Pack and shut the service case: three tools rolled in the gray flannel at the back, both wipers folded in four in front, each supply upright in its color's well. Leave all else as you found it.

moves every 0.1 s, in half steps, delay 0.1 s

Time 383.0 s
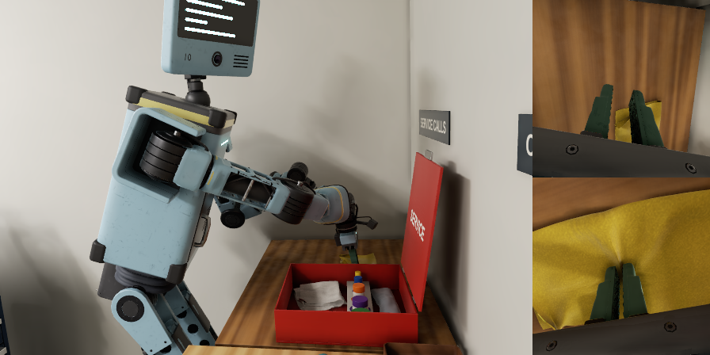C509 R566633571517598497476501403006e513559513 L554605625550586506580457459020e463596645

R498492500 L500500500
R500482500500500500495
R500476498
R500472498e513484485
R500472498
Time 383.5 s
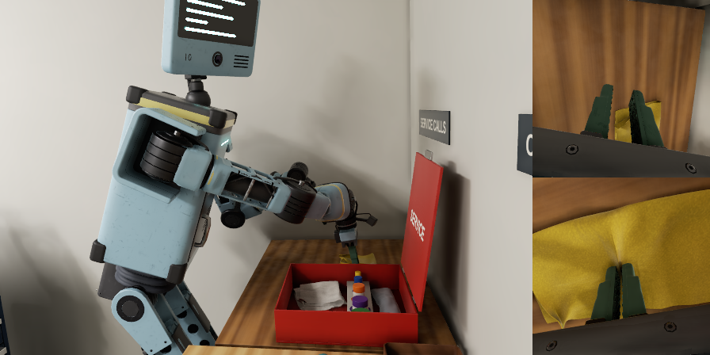C509 R566629571517598497476501403005e514558511 L554605625550586506580457459020e463596646

R500478500
R500486500
hold
hold
hold
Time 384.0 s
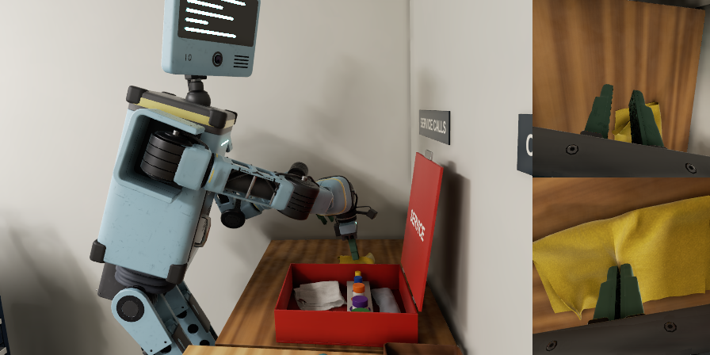C509 R566624571517598497476501403002e516556509 L554605625550586506580457459020e463596646

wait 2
R498504500
R500510500
R500520500
R500526502
R500528502
